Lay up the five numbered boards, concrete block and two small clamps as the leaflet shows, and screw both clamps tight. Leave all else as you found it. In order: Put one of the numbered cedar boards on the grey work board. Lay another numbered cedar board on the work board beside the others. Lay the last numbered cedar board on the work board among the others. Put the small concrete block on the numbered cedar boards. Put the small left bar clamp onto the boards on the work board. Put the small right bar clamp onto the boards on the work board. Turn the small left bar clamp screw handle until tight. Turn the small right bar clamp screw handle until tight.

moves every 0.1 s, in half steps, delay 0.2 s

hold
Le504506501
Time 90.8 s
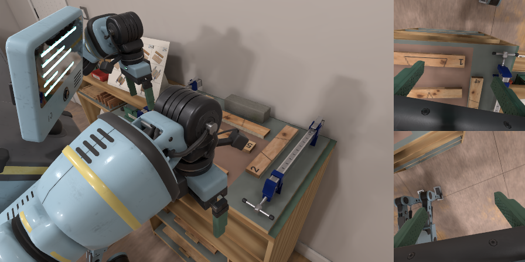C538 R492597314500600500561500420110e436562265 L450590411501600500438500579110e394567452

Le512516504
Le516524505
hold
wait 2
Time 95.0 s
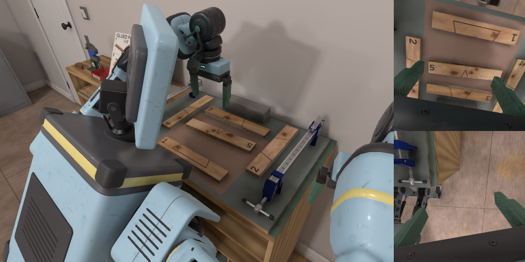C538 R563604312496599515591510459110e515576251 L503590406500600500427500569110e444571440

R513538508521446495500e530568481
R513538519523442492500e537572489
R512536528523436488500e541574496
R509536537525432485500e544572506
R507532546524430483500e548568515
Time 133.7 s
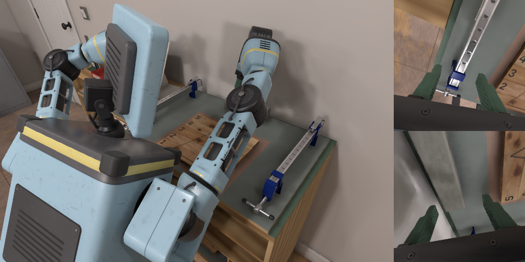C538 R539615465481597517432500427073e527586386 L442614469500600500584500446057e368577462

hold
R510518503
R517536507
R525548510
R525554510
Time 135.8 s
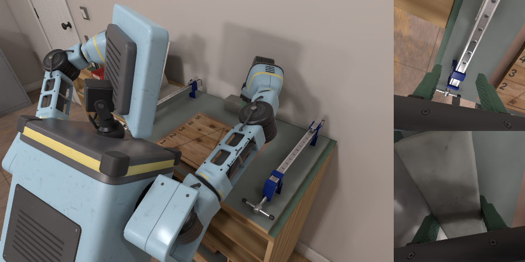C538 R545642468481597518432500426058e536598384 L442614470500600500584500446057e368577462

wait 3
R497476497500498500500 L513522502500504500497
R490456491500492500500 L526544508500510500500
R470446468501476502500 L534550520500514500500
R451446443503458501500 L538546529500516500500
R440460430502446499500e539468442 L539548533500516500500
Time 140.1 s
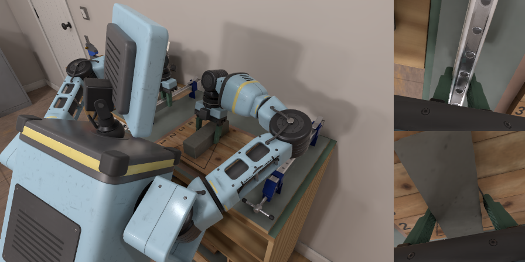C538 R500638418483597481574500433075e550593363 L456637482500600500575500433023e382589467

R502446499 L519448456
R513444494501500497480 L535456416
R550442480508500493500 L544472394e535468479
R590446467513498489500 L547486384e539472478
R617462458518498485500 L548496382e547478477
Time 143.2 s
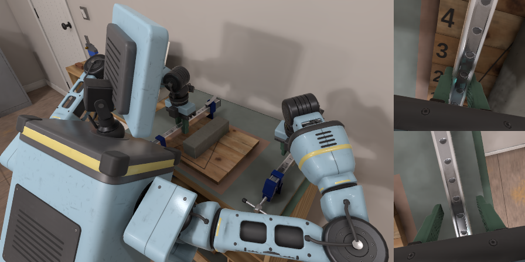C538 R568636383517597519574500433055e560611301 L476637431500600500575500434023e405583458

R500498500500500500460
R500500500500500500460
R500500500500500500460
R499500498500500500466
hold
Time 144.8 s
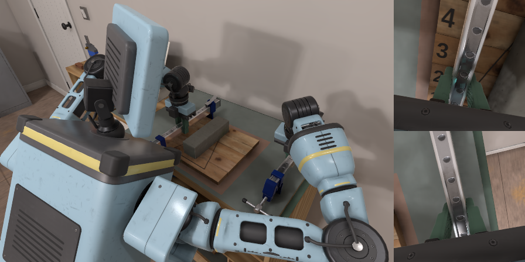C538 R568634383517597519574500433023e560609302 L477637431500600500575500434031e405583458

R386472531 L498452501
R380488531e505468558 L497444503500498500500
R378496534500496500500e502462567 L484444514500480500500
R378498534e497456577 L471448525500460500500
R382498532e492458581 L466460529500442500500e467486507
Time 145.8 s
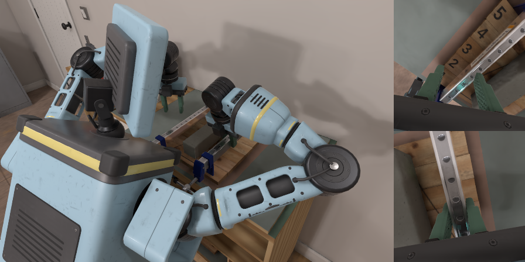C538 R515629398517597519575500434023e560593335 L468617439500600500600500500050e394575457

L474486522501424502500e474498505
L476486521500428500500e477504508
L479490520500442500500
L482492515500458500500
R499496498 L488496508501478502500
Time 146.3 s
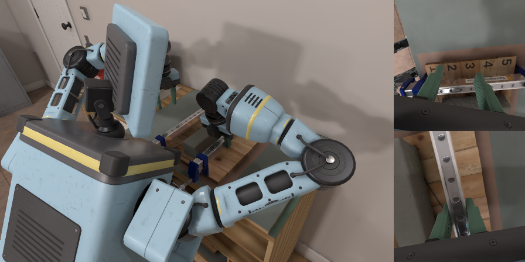C538 R514629398517597519575500434023e559593336 L461614445500600500578500562050e387574458

hold
L500500500500500500500
hold
R500498500
R504508499
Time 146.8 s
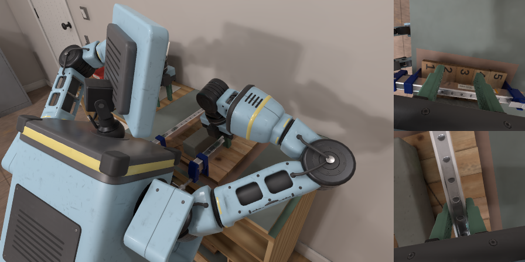C538 R514629398517597519575500434023e559593336 L460613446500600500571500570050e385574458

R509522495500502500500
R507526496
R501522497
R498518501
R498512501
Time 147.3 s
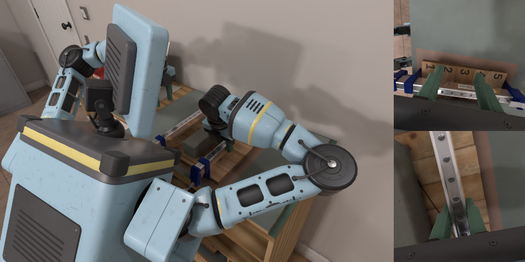C538 R516635398517597519574500433023e561596334 L460613446500600500572500570050e385574458

R500504500
R499502498
hold
hold
R500496500
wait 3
R500500500500500500527
hold
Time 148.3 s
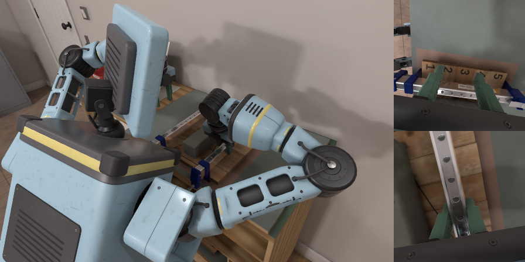C538 R516637398517597519574500433023e561597335 L460613446500600500572500570050e385574458

hold
hold
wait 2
R500494500
R500478500
R500466500
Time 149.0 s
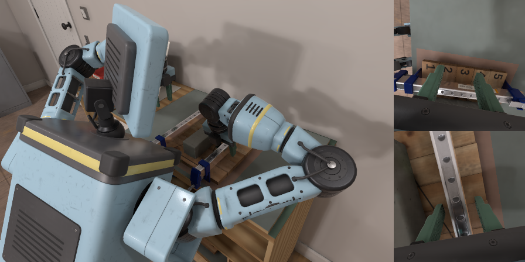C538 R516636398517597519574500433050e561597335 L460613446500600500572500570050e385574458

R499460498
R499454498
R500438500500502500500
R498432501
R498442501e488468502
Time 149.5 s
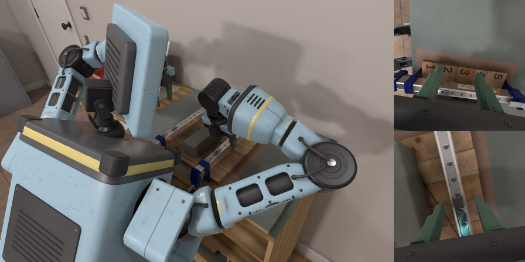C538 R516624397517597519574500433050e559592335 L460613446500600500572500570050e385574458

R500464500
R502482499
hold
hold
hold
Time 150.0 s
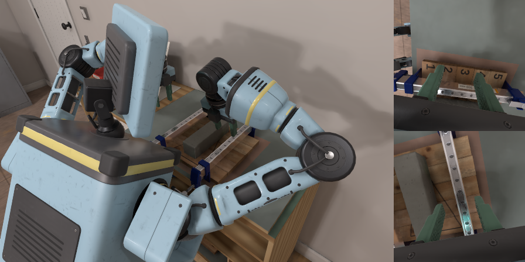C538 R516614397517597519574500433050e557587335 L460613446500600500572500570050e385574458

B496500499
B489500497
B479500494
B469501491
R497498497 B460501489
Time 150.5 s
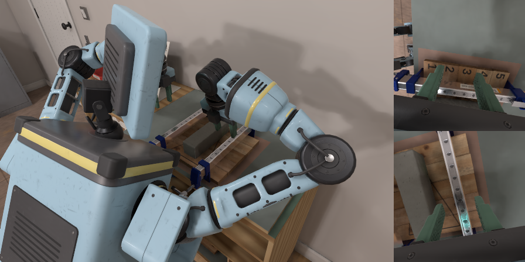C538 R514615393517597519573500432050e555587330 L459614442500600500572500569050e384574455

B453501487
B447502485
B441502484
B436502482
B434502481
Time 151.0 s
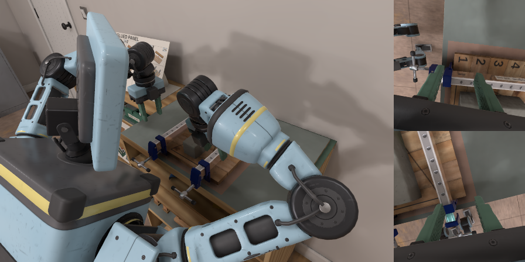C538 R500615362519597518569500428050e540587301 L448614414500600500576500565050e376574434

B432502481
B431502481
B433502481
R500500500 L500500500 B435502482
B439502483
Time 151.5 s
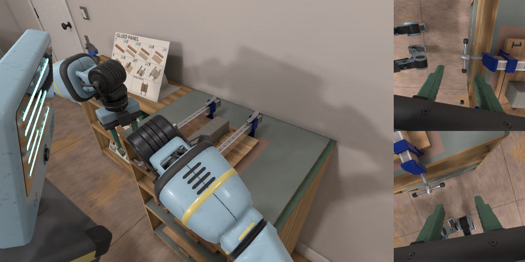C538 R481615324520597517564500423050e516587261 L433613380500600500581500559050e363573405

B444502484
B449502486
B457501488
B465501490
B474501492
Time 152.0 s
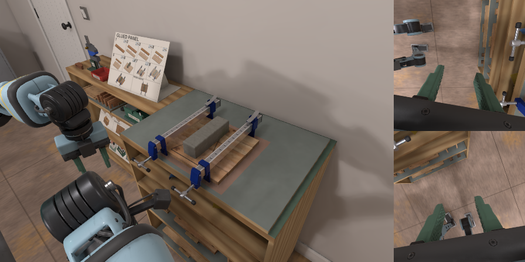C538 R466614299521597516560500420050e496587231 L420613357500600500584500555050e350573384

B483500495
B492500498
hold
hold
hold
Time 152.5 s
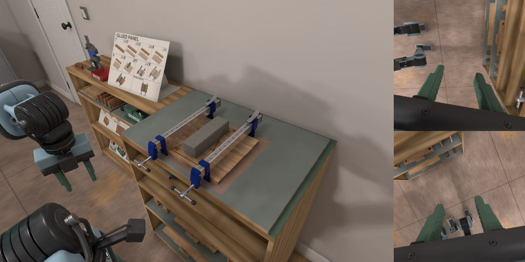C538 R461615292521597515558500419050e489587222 L417613350500600500584500554050e347573378

hold
R501506510504478494503 L492510490483498493503
R502512525509456489500 L487522479466494486500
R501514534512444485500 L478528467444486479500
R502516535511436482500 L475522453429480472500
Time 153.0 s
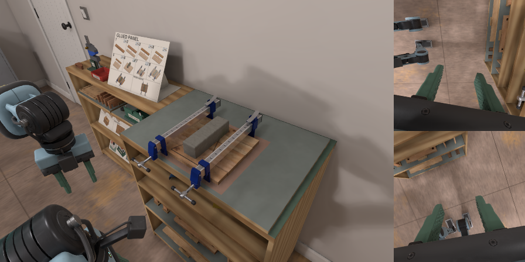C538 R462616295522595524574499433053e490589222 L415617347507598483583504556053e343578382

R504518537508430474500e507524491 L477508453424474469500
R504520541506424468500e506520494 L483492457422466470500
R504520543504420463500 L491478467424460471500
R504522543500416456500 L498470482428454474500
R505524545494416447500 L510468503428448476500
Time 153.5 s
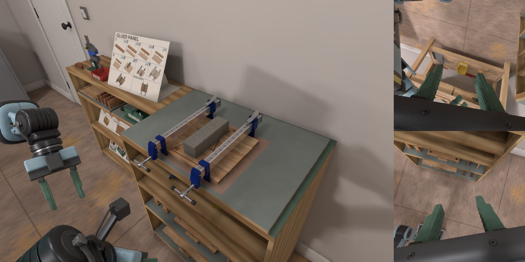C538 R463622306523586545597476496053e492596221 L411616336544560433567527569053e318600394

R506524547492416441500e504512518 L519468523429440478500e409550493
R506524547490418434500e503506520 L525478547433434483500e415520487
R507524544486422429500e502506529 L528490562441434489500e435490482
R508522542484432429500e499500534 L528508575453436493500e456474481
R507520540485442431500e498496532 L528522581463438496500
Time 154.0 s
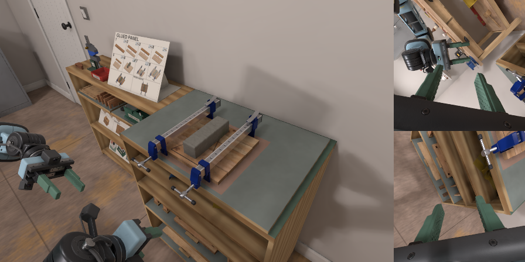C538 R465628317531577556552437558053e494600227 L416610345584515447536559572053e295609392

R507518540483446427500e496494537 L528534588468436500500e498464494
R510520541478446419500e494492544 L528552598474430505500e518474502
R511522545476448413500e492490549 L530572604482426510500e547504513
R509520545476454411500e489486555 L530584600493424511500e572530524
R507516540478462417500e487484553 L529582585504426511500e597548530
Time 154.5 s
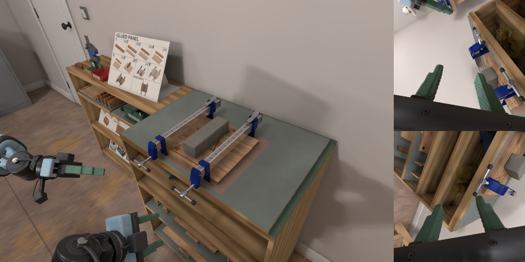C538 R468634330552556564460450577053e493598238 L424624373599509511486578560053e297604392

R505514534479470427500 L525566555511432507500e612564525
R506510530482476434500 L523552530518440502500e623576513
R506510530482480434500 L524540513521444499500e631582499
R505512532479482427500 L524528496520450495500e633566486
R504516535476482424500e473494562 L520518485517462494500
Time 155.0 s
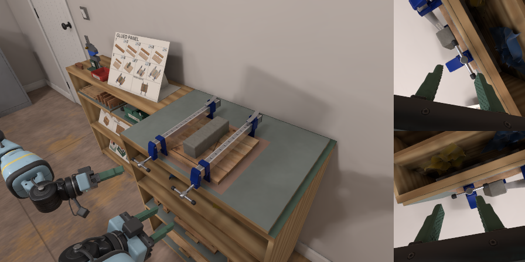C538 R469637338564532570426501567053e488593252 L430639384579508561452571552053e326621396

R503512533477486428500e482514553 L513504487511480494500
R502512529479490433500e490532544
R500510525482494441500e490524537
R500508519486496454500e489514529
R501504510492498477500e496506512
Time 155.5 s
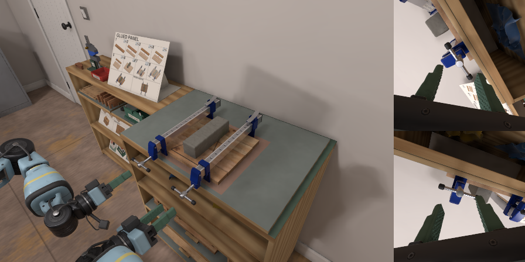C538 R470641347568502574443564551053e483597266 L432641382567500574446568549053e341626393

R501502502498500494500e501502502 L501500497
Re502502499
R500500500
hold
hold
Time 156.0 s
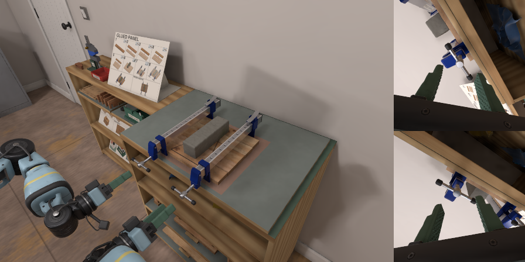C538 R470641348567500574446569549053e483598267 L432641382567500574446568549053e341626393

hold
L501500502
hold
L501502502
hold
L500500500
hold
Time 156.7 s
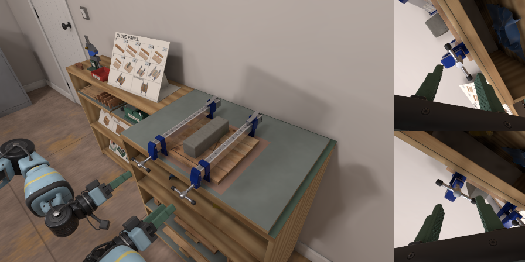C538 R470641348567500574446569549053e483598267 L433641382567500574446568549053e341627393

R511500509497500497500 L508500510497500497500
R524500519493500492500e506500492 L519500523494500494500
R530500526490500489500e511510488 L524500532493500492500
R530498526490500489500e507508491 L526500533493500492500
R528498526 L526500531494500494500
R527502529500500500500 L525502529500500500500e504496499
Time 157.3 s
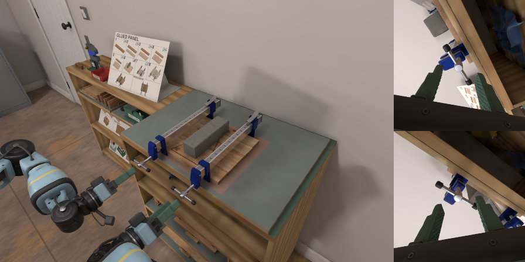C538 R476641352568500574451574545053e484599266 L437641387567500574449573546053e341627393

R522500528524500528500 L523500524527502529500e514470497
R518500521556498563500 L519500517556502563500e520444497
R512502511573498583500 L512502511572500581500e522430497
R508498504576500586500 L508500506576500584500e526426491
R503498503576500586500 L503502503576500586500e527426486
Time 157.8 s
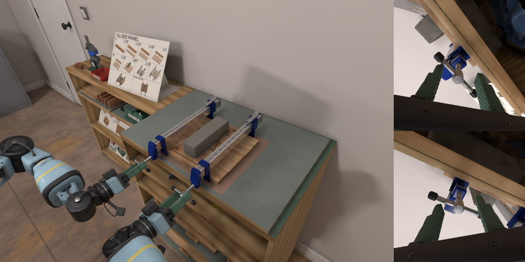C538 R482641359567500574433543560053e488609263 L442641394567500574433542561053e344618392

R503498501576500586500 L501502502576500586500e528426482
R502498499576500586500e505572479 L500502500576500586500e531424474
R502498499576500586500 L500502500576500586500e537422466
R502498499576500586500 L500500500576500586500
R501502497576500584500e491570486 L499502498576500584500e541430454
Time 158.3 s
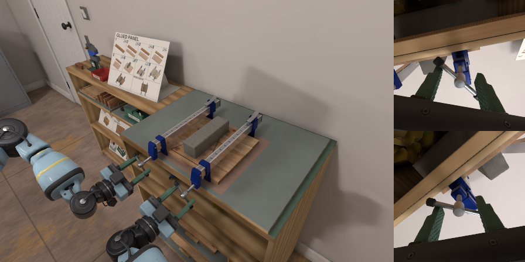C538 R482641359567500574446432549053e490629257 L443641394568500574447431548053e353597386

R500502500573500583500 L499502498575500582500e547434446
R500500500572500581500 L499502498572500579500
R500500500570500580500e480562492 L501500497569500578500e517476477
R500500500569500578500 L501500497568500576500e503498497
R500500500568500576500 L500502500568500576500e502500499
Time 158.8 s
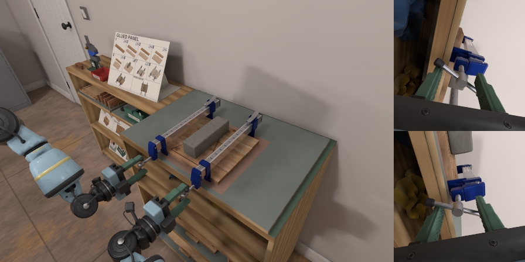C538 R482641359567500574509401492053e486647253 L443641394567499574510401490053e362582375

R499500498569500578500 L501502497569502578500e500502500
R499498498569500578500 L501502497569502578500e497502503
R500498500569500578500 L499502498569500578500e502500499
R500498500565500573500 L500500500565500573500e504494494
R501500497541500545500 L500502500541502545500
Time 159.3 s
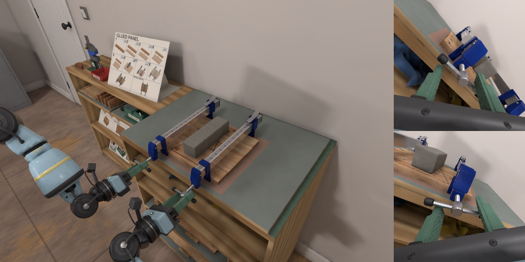C538 R482641359567500574569464438053e478664252 L443641394567500574569464437053e362582375

L500502500516500516500e499502503
R500498500503500501500 L500500500503500503500
L500500500
hold
R498500501496500493500 L499500498494500494500
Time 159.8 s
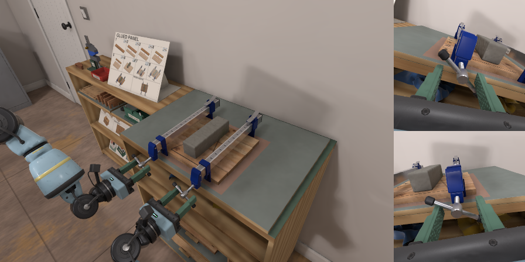C538 R482641359567500574574490433053e475668252 L443641394567500574574492433053e362582375

R492500496469500464500e521472499 L496498489467500465500e459558554
R489500491439502432500 L492494484439500432500e438596577
R485500488424500416500 L483494487426498415500e443594562
R483502482421500413500 L481494483423498412500e459580540
R487500481423500412500 L485496482421500411500e460580533
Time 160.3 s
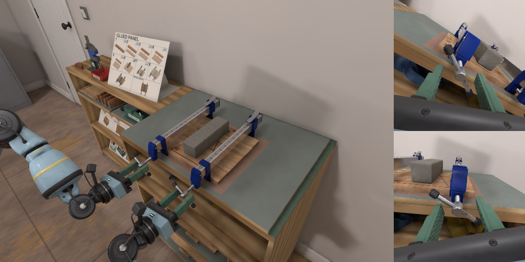C538 R480641358567500574563447443053e481659252 L442641392567501574563448443053e352597387

R488500489423500412500 L490498489421500411500e466582524
R492502494421500413500 L492502494421500411500e472582516
R495498498421500411500 L495498498421500411500e474578509
R497502499421502411500 L497500499421500413500
R500502500421502413500e510430518 L500500500421500413500e479576501
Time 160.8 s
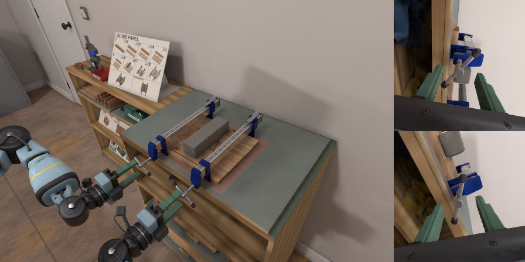C538 R478641354567499574492401506053e489641253 L438641388567500574493400507053e343619393

R500500500421500413500 L500500500421500411500
R500498500421500413500e504426518 L500498500423500412500e485570493
R499500503421500413500 L499500503423498412500e488566489
R502500506421500413500 L502500506421500413500
R511502513421500411500e486422526 L511500513421500411500e491568480
